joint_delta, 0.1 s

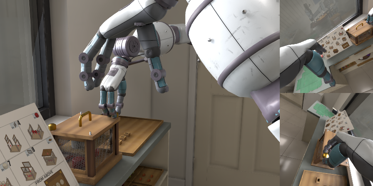R joints 131 35 -102 103 107 -50 -12, 692 38 190, -1 -4 -100, 25 97 -4, 17, tips 21 38 153, 34 77 154, 9 75 154. L joints 12 78 64 121 90 -103 19, 459 546 411, 0 1 -100, -100 2 0, 119, tips 21 14 152, 30 -130 154, 6 -130 154. Torso joints 429. Base. Camera 230 1171 543, 30 -93 -23, -95 -31 0

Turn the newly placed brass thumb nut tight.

R561500436550383551763485t502507498i499495499m500496498 L502502502499501499500500 T497 B500500500
